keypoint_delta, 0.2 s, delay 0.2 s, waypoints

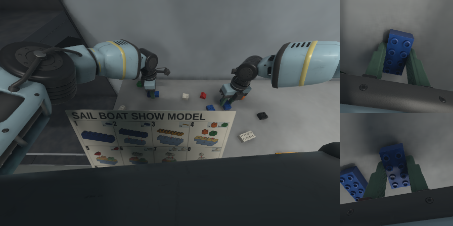R 290 472 355, 0 100 0, 99 0 14, 31. L -95 484 429, 0 100 1, 3 1 -100, 31. Base. Head -4 58. Camera 497, 0 85 53, 100 0 0

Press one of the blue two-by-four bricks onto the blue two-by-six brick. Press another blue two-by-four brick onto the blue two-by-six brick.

R471467460530500504469500496 L499499499502501533504501471 B500500500 E500500
